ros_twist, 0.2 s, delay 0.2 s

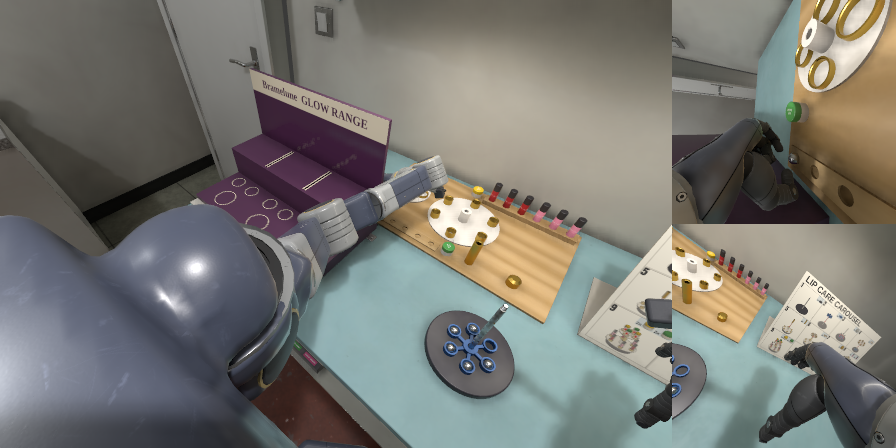R 479 -116 195, 0 0 -100, 100 0 0, 96, tips 15 -12 123, 21 106 124, 4 106 125, -13 107 122, -28 104 102. L 567 501 29, -50 27 -82, -48 -88 0, 15, tips 17 -25 107, 17 -68 108, 6 -43 74, -10 -40 66, -21 -39 60. Base. Head 51 46. Camera 85 64 606, 44 54 -72, 77 -63 0

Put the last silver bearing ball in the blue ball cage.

right_twist: {linear: {x: 0.000, y: 0.000, z: 0.000}, angular: {x: 0.00, y: 0.00, z: 0.00}}
right_gripper: {position: 0.096}
right_thumb: {thumb_x: 0.000, thumb_y: 0.000, thumb_z: 0.000}
right_index: {index_x: 0.000, index_y: 0.000, index_z: 0.000}
right_middle: {middle_x: 0.000, middle_y: 0.000, middle_z: 0.000}
right_ring: {ring_x: 0.000, ring_y: 0.000, ring_z: 0.000}
right_little: {little_x: 0.000, little_y: 0.000, little_z: 0.000}
left_twist: {linear: {x: -0.002, y: 0.004, z: -0.009}, angular: {x: 0.00, y: 0.00, z: 0.00}}
left_gripper: {position: 0.016}
left_thumb: {thumb_x: 0.000, thumb_y: 0.000, thumb_z: 0.000}
left_index: {index_x: 0.000, index_y: 0.000, index_z: 0.000}
left_middle: {middle_x: 0.000, middle_y: 0.000, middle_z: 0.000}
left_ring: {ring_x: 0.000, ring_y: 0.000, ring_z: 0.000}
left_little: {little_x: 0.000, little_y: 0.000, little_z: 0.000}
cmd_vel: {linear: {x: 0.000, y: 0.000}, angular: {z: 0.00}}
head: {pan: 0.00, tilt: 0.00}
